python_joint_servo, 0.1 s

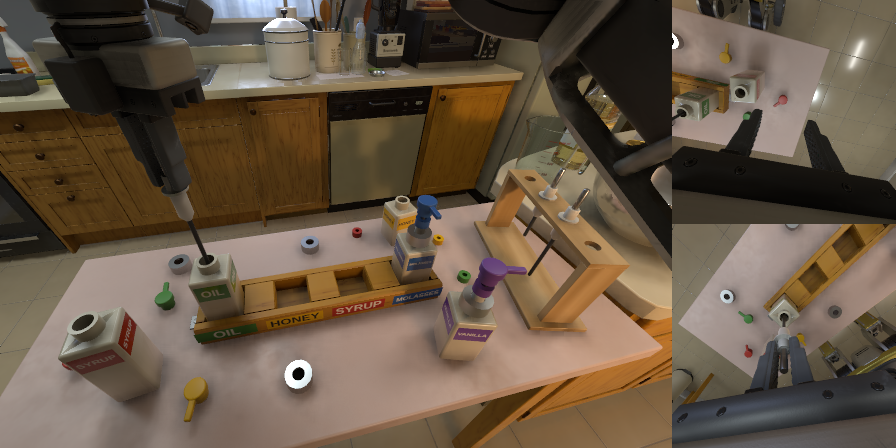R joints 124 -8 -100 62 -54 93 98, 415 101 274, 0 0 -100, -50 -87 0, 15. L joints 147 69 -120 118 -62 102 47, 329 301 254, 0 0 -100, -1 100 0, 54. Torso joints 401. Base. Camera 123 -18 424, 75 -16 -64, -21 -98 0
right.servo_j([2.162, -0.146, -1.752, 1.085, -0.934, 1.625, 1.718])
right.gripper.move(0.015)
left.servo_j([2.570, 1.204, -2.103, 2.066, -1.086, 1.778, 0.827])
left.gripper.move(0.054)
torso.move(0.401)
base.move(0.000, 0.000, 0.000)

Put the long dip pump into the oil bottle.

right.servo_j([2.104, -0.125, -1.791, 1.185, -0.974, 1.528, 1.761])
right.gripper.move(0.011)
